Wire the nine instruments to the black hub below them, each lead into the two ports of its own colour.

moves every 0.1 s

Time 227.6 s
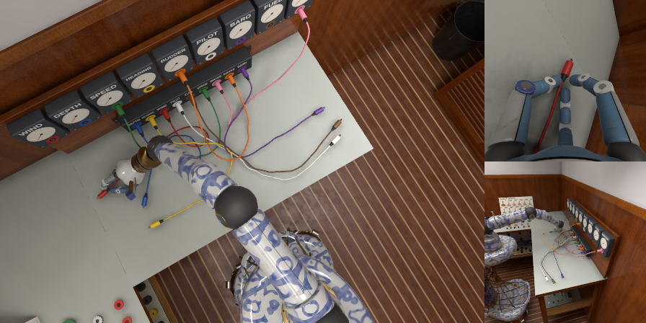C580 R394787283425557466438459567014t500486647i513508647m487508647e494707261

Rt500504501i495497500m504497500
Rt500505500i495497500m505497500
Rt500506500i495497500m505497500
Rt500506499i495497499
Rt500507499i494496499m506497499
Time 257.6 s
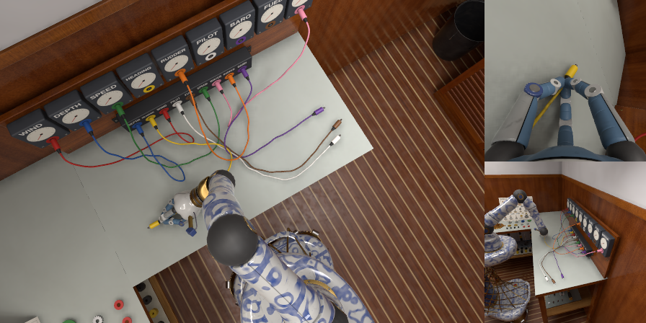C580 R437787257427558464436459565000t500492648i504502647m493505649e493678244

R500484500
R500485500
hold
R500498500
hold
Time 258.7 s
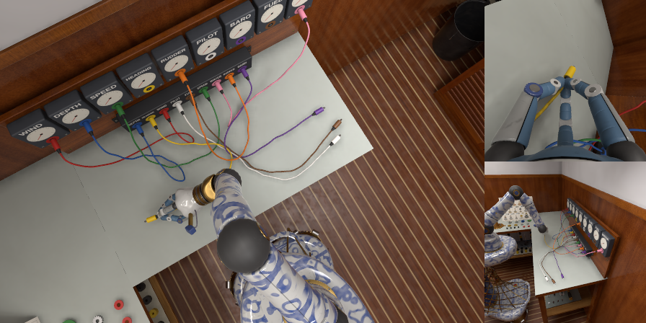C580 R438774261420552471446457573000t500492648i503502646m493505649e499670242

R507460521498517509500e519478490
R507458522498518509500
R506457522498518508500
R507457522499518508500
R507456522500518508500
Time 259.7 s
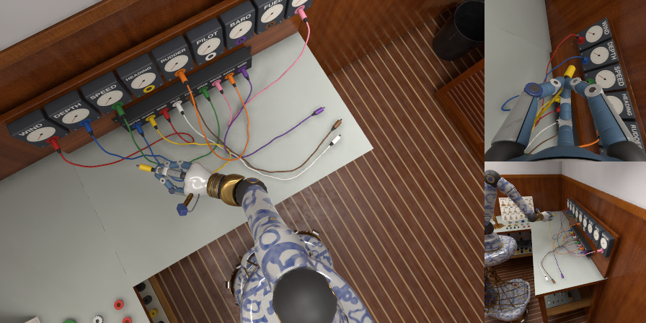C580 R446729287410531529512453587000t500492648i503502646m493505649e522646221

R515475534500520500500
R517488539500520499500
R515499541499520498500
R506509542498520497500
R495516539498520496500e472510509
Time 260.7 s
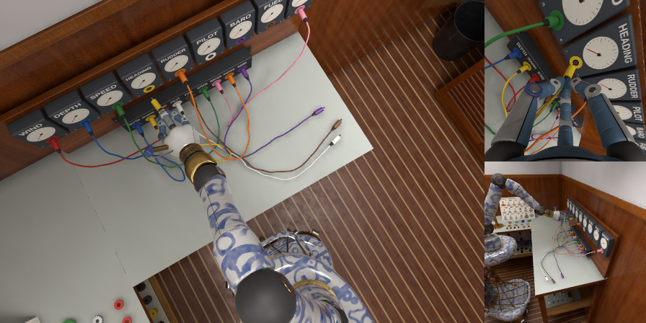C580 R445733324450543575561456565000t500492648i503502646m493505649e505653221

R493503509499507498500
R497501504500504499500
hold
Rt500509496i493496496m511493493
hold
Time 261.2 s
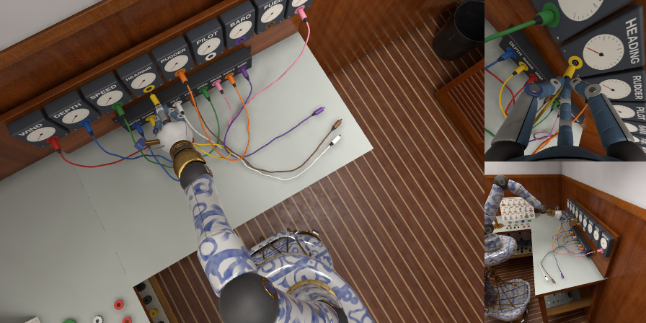C580 R444734326456545578565456562000t500492648i503502646m493505649e500656220

hold
R499500501500502500500
R497500503500503500500
R496501504500504500500
R497500504500504500500
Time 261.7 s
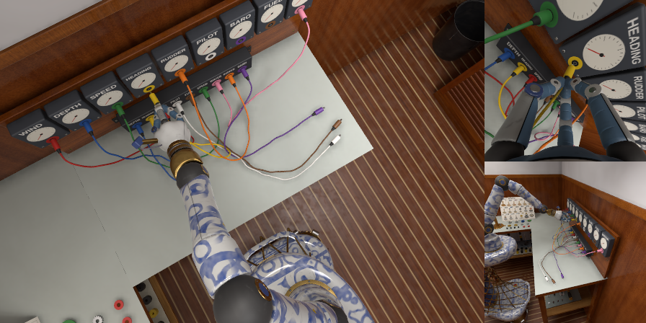C580 R443735327459545580567456559000t500492648i503502646m493505649e497657218

R498499503
R498500502
R498500503
R498499503
R499499503
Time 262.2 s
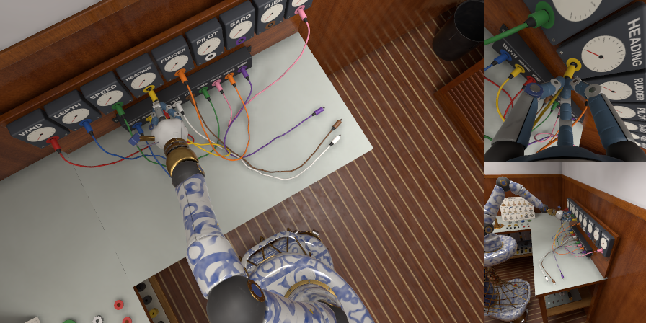C580 R442734329461545580568456558000t500492648i503502646m493505649e495659218

R499500503
Rt500509496i493495496m512492493
R499500502
R499500502
hold
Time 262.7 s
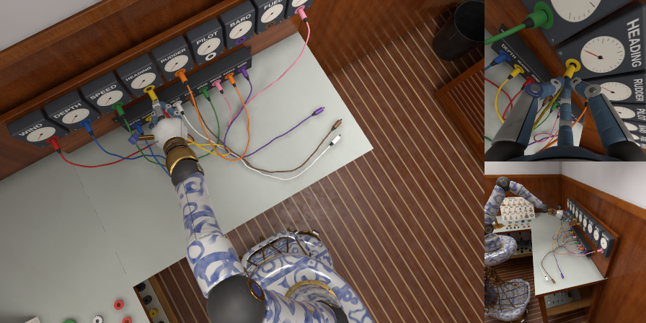C580 R442734329461545580568456558000t500492648i503502646m493505649e495659219

hold
R499501502506499503500
R499502502512498507500
R499504502515498509500e484514503
R499503503516498509500
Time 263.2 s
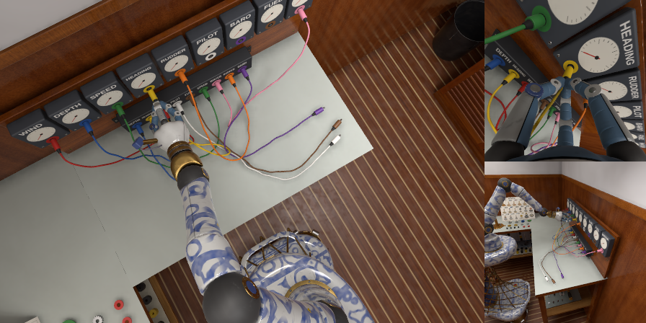C580 R441735329456531584571454554000t500492648i503502646m493505649e491661219

R498503504516498509500
R498503505515498509500
R496502507510498506500
R495502509
R495501511502500501500
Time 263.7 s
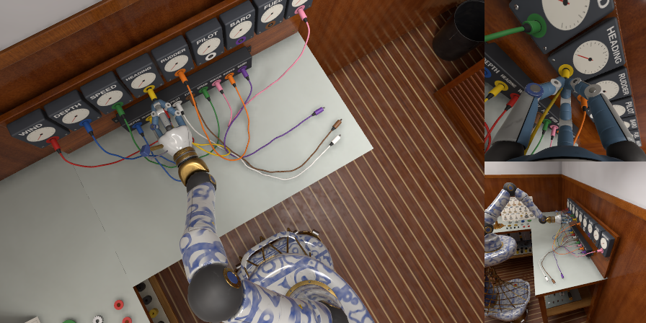C580 R441735330452510587574452547000t500492648i503502646m493505649e485669222

R494500511
R495499508
hold
hold
R497500506
R498500503
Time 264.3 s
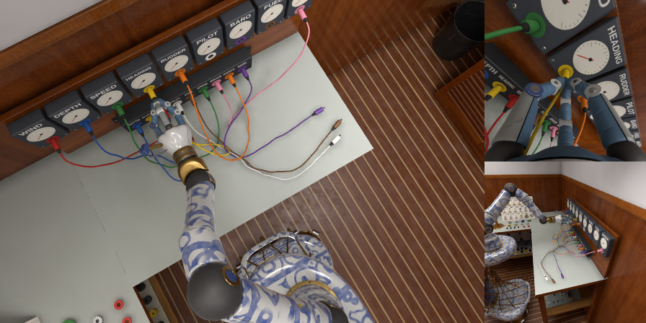C580 R441735331452509587575452546000t500492648i503502646m493505649e485670223

R499500501
R500499499
R501499499t500505497i497498498m508495495
Rt500498498i505502499m500499497
Rt500493499i510505500m494502498
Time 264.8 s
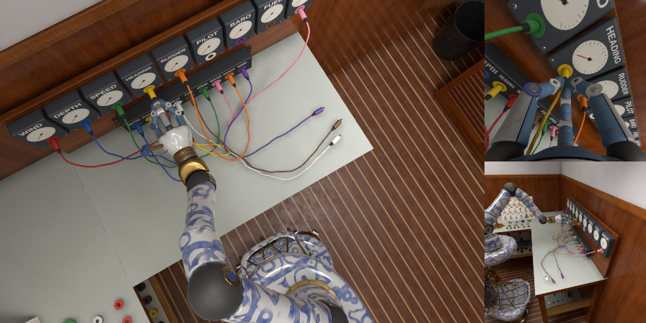C580 R441735330452508587575452546002t500490647i505503646m491506648e485669223

Rt500493499i509505500m494502498
Rt500493500m494502499
Rt500497500m497502500
Rt500499500m499501500
Rt500501500
R501497498
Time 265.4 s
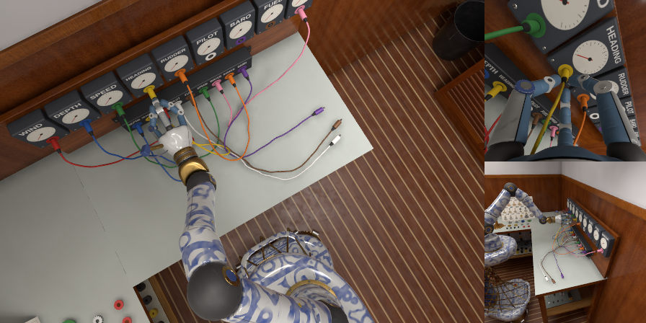C580 R441735330452508587575452546016t500484647i513508646m486508646e485669222

R503495495
R508492490500501500500
R514491486500502500500
R522493483501505500500e506488485
R529500483501508500500e502492484
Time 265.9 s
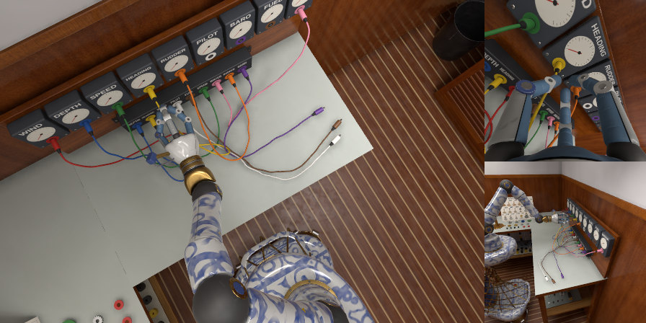C580 R448732324456508589577452542016t500484647i513508646m486508646e488664218

R537509485501511500500e497499487
R543515487501514501500
R547519487502516500500
R548521487501517500500
R548521488500517500500
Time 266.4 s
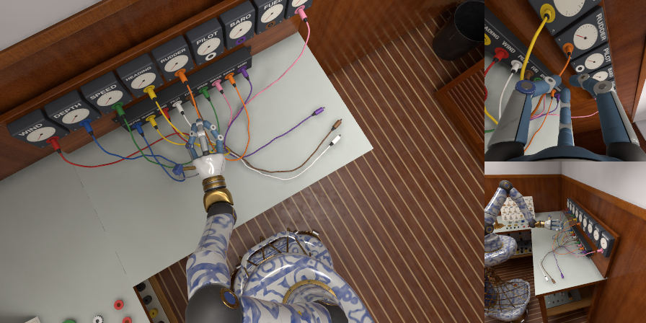C580 R471740317479506598585452521016t500484647i513508646m486508646e485666214

R548521489500517500500
R548522490499517499500
R548522491498516499500
R549522493496517500500e492512506
R549523496495517501500e493511508
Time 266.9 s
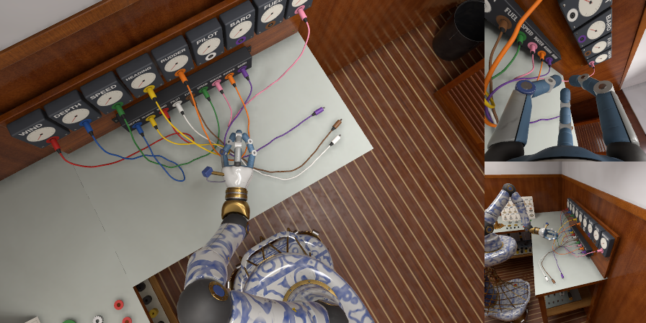C580 R497751312507510599587451499016t500484647i513508646m486508646e480671215

R548523497494517501500
R548523497493516501500
R548523497491516501500
R547523498490516502500
R548522498490516504500
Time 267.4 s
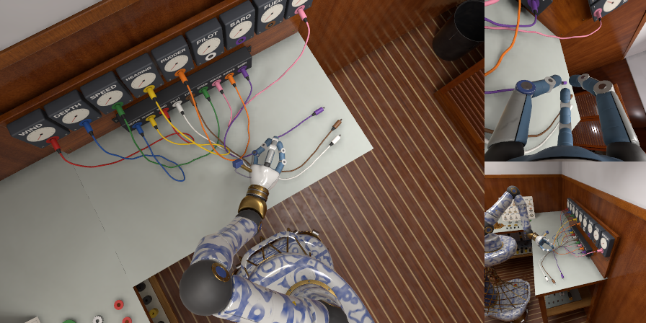C580 R523764310534524591586452481016t500484647i513508646m486508646e481675223

R547521498489516504500
R547521498489516505500
R545521498489515506500
R544520498489514507500
R543519498489514507500
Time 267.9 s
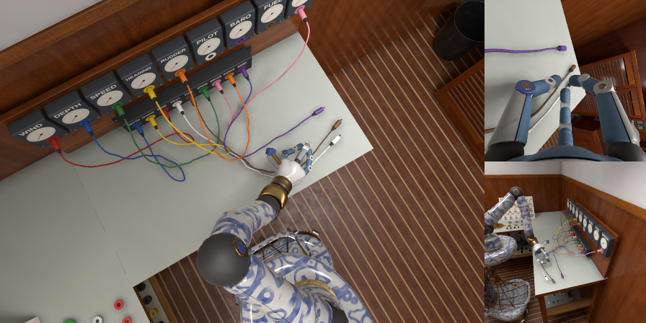C580 R547775309552544573583456467016t500484647i513508646m486508646e488674236

R540517498490513507500
R534514498491511507500
R524510498493508505500
R515506499496505503500
R507503499
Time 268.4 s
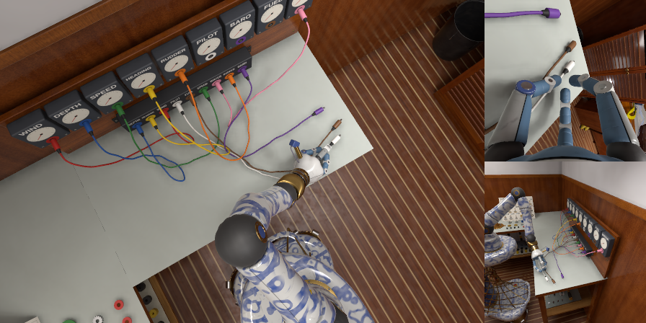C580 R561782307558557558581459459016t500484647i513508646m486508646e497674244

R503501499499501501500
R500500500
R499499501500500500500
hold
R501500501
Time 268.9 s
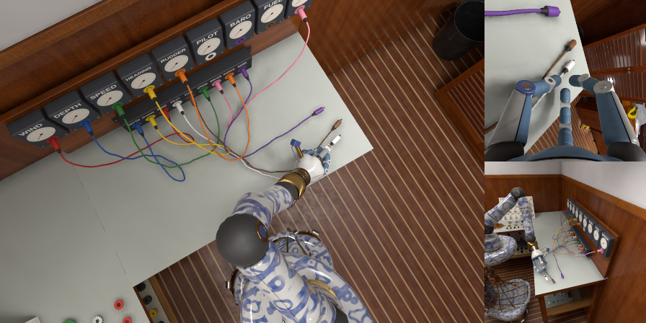C580 R561782307558557558582459459016t500484647i513508646m486508646e497674244

R505503505
R508506510500501500500
R510510513
R509512512500501500500
R506510507
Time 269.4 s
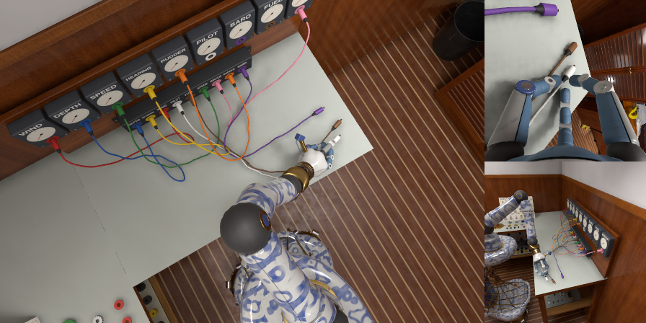C580 R565786312559557557581459458016t500484647i513508646m486508646e499678250

R502507503
hold
R500501500
Rt500502500i498499500m502499500
Rt500505500i496498500m504498500
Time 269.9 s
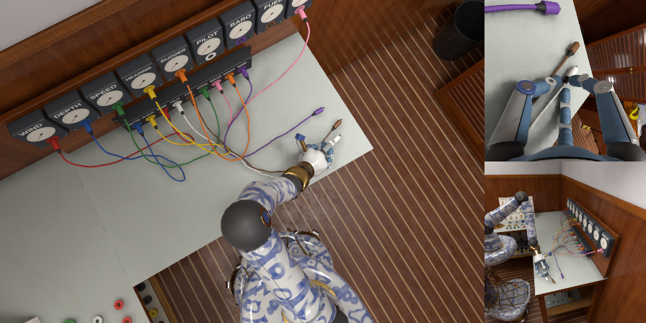C580 R565787313559557557581459458013t500486646i513508646m487508647e499680251

hold
Rt500505500i496497500m504497500
Rt500505500i496497500m504497500
Rt500505500i496497500m504497500
Rt500506500i496497500m505497500
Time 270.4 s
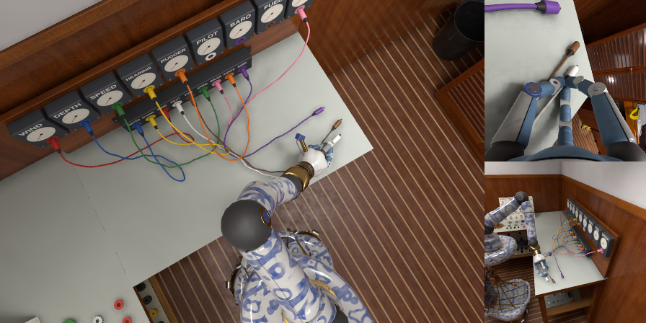C580 R565788313559557557581459458002t500492648i507504647m491506648e499680251

Rt500507499i495497500m506496499
Rt500508499i495497500m507495499
Ri494496499m503497498
Rt500514493i487492492m515490491
Rt500530479i467481471m535479470
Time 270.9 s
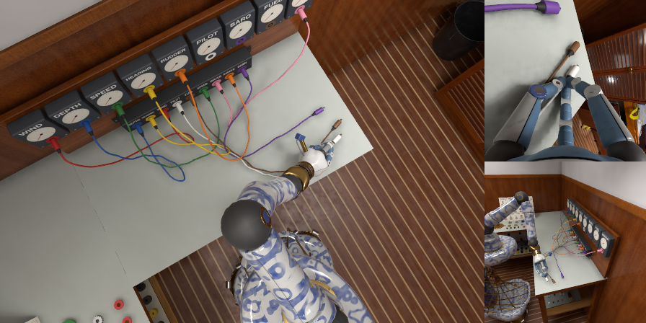C580 R565788313559557557581459458000t500494649i504504648m493506649e499680251

Rt500542464i457474446m546472446
Rt500541463i457473445m545472444
Rt500536470i461475455m541475454
R500496500t500532477i465478465m536478465
R500492500t500526483i471481474m531481474
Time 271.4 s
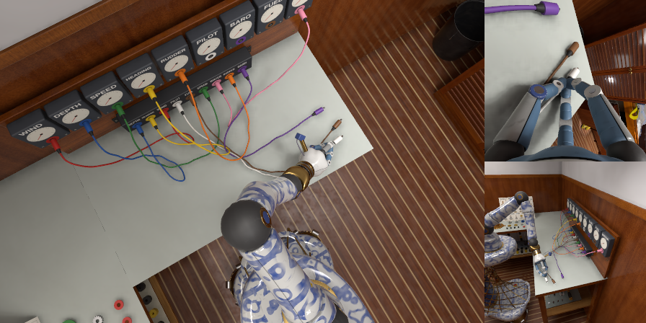C580 R565786313559557557581459458000t500496648i504505648m494505648e499679251

R500487499t500522486i475483480m526484480e498492491
R500485499t500519489i480486485m522486484
R500489500i479486484
Rt500520488i478485483m524485483
Rt500521487i477484481m525485481
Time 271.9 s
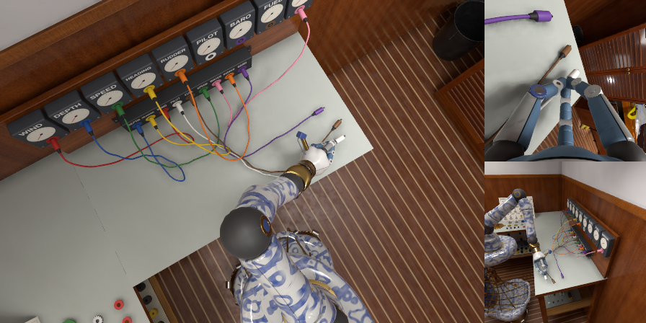C580 R565782313559557557581459458000t500495648i504504648m494504649e499675247

Rt500522486i476484480m526484480
Rt500523486i475484480m527484479
R500499500
R496496501501498500500t500519489i479486484m522486484
R490493503501495500500t500517491i482488488m519488487
R481488507501490499500t500515492i485489489m517489489
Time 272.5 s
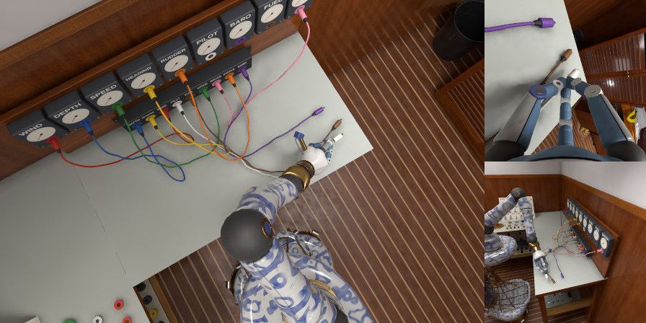C580 R563780313557557559582459460000t500495649i504504648m494505649e499674246

R472482511501486499500t500514493i486490491m515490490
R465478513501483499500t500513493i487491491m514491491
R462476514501481499500t500512494i488491492m513491492
R461475515502480499500i489492493m513492492
R460474515502479499500i488491492m514491492
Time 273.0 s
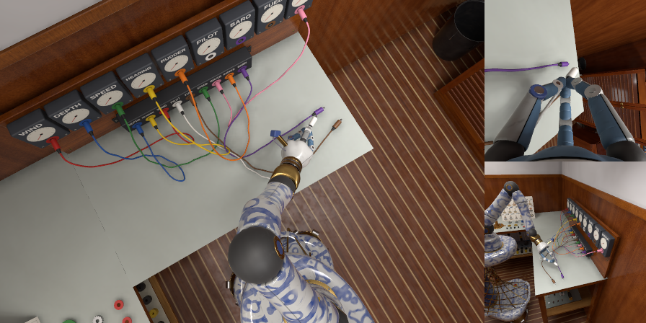C580 R543768321535554577590458489000t500494649i505505649m493504649e503664238

R460474515502479500500t500514493i486490491m515491491
R461474515502480500500t500515492i485490490m517490490
R461474516502480500500t500516491i484489489m518489488
R461475516502479500500t500517491i483488488m519489488
R461475516502479500500t500517490i482488487m519488487
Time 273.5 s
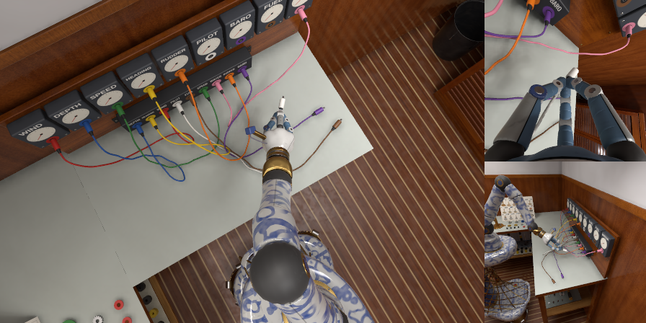C580 R522754330506551586588457520000t500495649i505504648m493504649e512655232

R461474516502479500500
R461474516502480500500
R461474516502480501500i483488488
R461474517502479501500
R461474517502479501500
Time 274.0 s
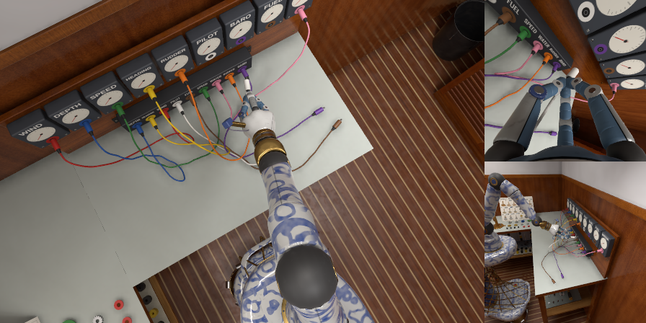C580 R500741338475548584575455548000t500495649i505504648m493504649e522650231

R464478518501479501500
R467482518501480501500
R475488519501481501500e517508521
R482494518501483501500
R489499515501487501500
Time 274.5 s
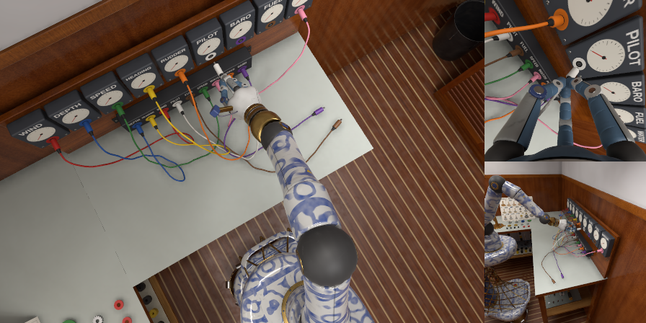C580 R485734347449546572557455569000t500495649i505504648m493504649e531653238

R495501510500492501500
R498501504500496501500t500515492i485490490m517490489
Rt500512494i489492493m512492492
Rt500510495i491493494m511493494
hold
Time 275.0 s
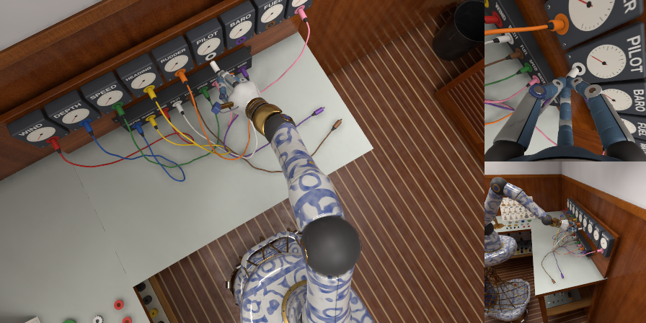C580 R484734349445546570553455572000t500494649i505505649m493504649e533655242

hold
R500500502499501500500
R500500503497502499500
R500500504496503498500
R500500503497503498500
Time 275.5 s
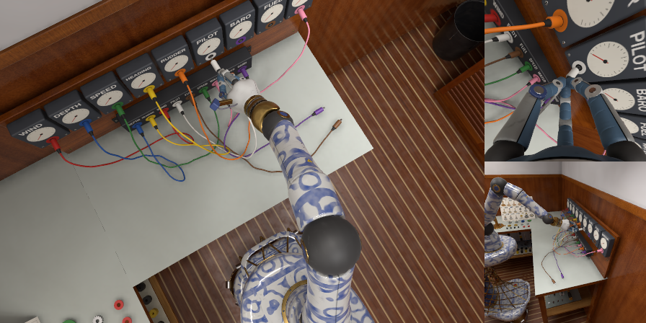C580 R485734350448549570555457572000t500494649i505505649m493504649e534655242

R499499503
R499500503499501499500
R499500503
R498500503
R498499503
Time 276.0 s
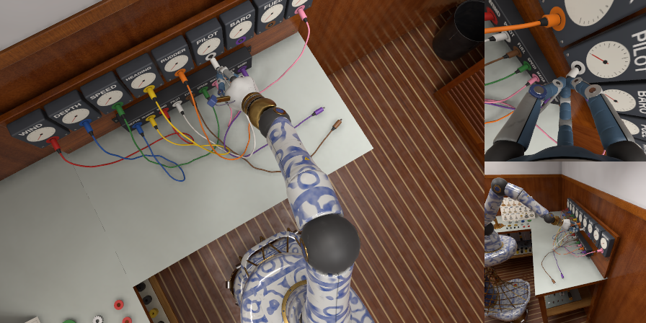C580 R484734352449551570555457572000t500494649i505505649m493504649e533655243

R498499503
Rt500512494i489492493m513492492
R499500502t500513493i487491492m514492491
Rt500514492i486490490m516491490
Rt500515492i484489490m517490489
